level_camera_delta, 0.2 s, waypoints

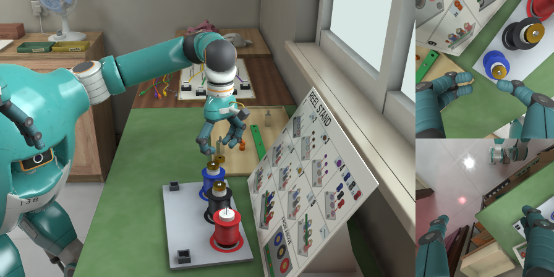R -353 348 617, 0 100 0, 54 0 84, 126, tips 0 -75 146, 12 74 147, -12 74 147. L 23 505 919, 0 100 0, -74 0 -68, 37, tips 0 28 130, 12 -27 131, -12 -27 130. Base. Camera 628, -1 46 89, 100 2 0

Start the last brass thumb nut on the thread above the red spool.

R500500500 L503507541500429500500t500500500i500499500m500500500 B499500500
